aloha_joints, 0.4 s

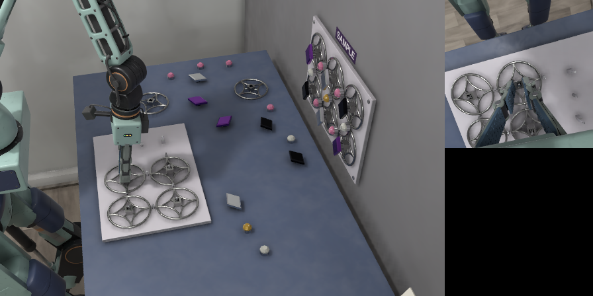R joints -28 31 -34 138 35 29 -37, 309 -15 40, -14 0 -99, -1 100 0, 20. Torso joints 382. Base. Camera 339 -1037 1010, 15 73 -67, 98 -22 -1
[-0.494, 0.540, -0.593, 2.404, 0.617, 0.507, -0.637, 0.14, 0.382, 0.000, 0.000, 0.000]

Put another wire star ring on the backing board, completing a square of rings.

[-0.530, 0.507, -0.633, 2.408, 0.577, 0.535, -0.602, 0.21, 0.382, 0.000, 0.000, 0.000]
